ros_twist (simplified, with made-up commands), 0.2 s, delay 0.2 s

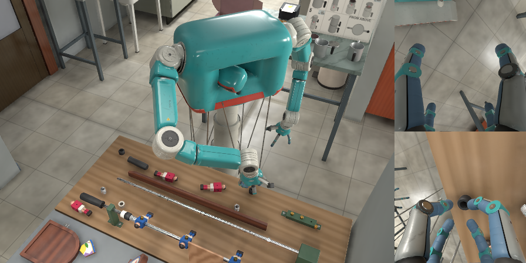R 378 -47 877, -15 25 -96, -27 -94 -21, 34, tips 0 -24 123, 24 0 123, 0 24 123, -24 0 123. L -69 358 588, -33 -1 -94, -74 -61 27, 126, tips 0 73 123, 73 0 123, 0 -73 123, -73 0 123. Base. Camera 1123 -531 2032, -67 23 -70, 34 94 -1

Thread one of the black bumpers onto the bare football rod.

right_twist: {linear: {x: 0.000, y: 0.002, z: -0.069}, angular: {x: 0.00, y: 0.00, z: 0.00}}
right_gripper: {position: 0.035}
right_thumb: {thumb_x: 0.000, thumb_y: 0.000, thumb_z: 0.000}
right_index: {index_x: 0.000, index_y: 0.000, index_z: 0.000}
right_middle: {middle_x: 0.000, middle_y: 0.000, middle_z: 0.000}
right_ring: {ring_x: 0.000, ring_y: 0.000, ring_z: 0.000}
left_twist: {linear: {x: 0.000, y: 0.000, z: 0.000}, angular: {x: 0.00, y: 0.00, z: 0.00}}
left_gripper: {position: 0.126}
left_thumb: {thumb_x: 0.000, thumb_y: 0.000, thumb_z: 0.000}
left_index: {index_x: 0.000, index_y: 0.000, index_z: 0.000}
left_middle: {middle_x: 0.000, middle_y: 0.000, middle_z: 0.000}
left_ring: {ring_x: 0.000, ring_y: 0.000, ring_z: 0.000}
cmd_vel: {linear: {x: 0.000, y: 0.000}, angular: {z: 0.00}}
